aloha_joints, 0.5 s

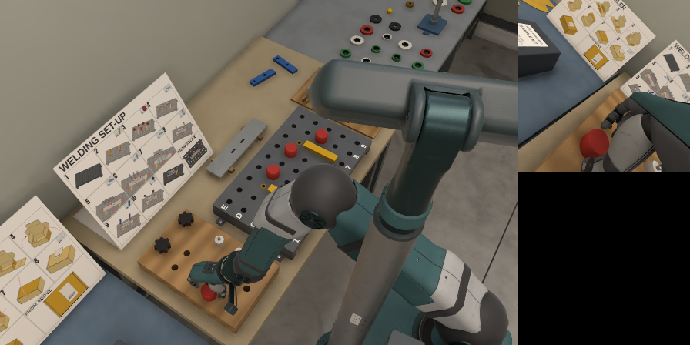R joints -92 50 116 -22 0, 26 519 891, 0 0 -100, -3 100 0, 34, tips 15 13 124, 15 80 125, 6 44 74. Torso joints 759. Base. Camera -366 183 2050, 53 27 -80, 45 -89 0
[-1.607, 0.864, 2.026, -0.392, 0.004, 0.35, 0.015, 0.013, 0.124, 0.015, 0.080, 0.125, 0.006, 0.044, 0.074, 0.759, 0.000, 0.000, 0.000]

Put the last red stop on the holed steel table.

[-1.605, 0.881, 2.021, -0.405, 0.003, 0.28, 0.015, 0.018, 0.124, 0.015, 0.075, 0.125, 0.006, 0.044, 0.074, 0.759, 0.000, 0.000, 0.000]
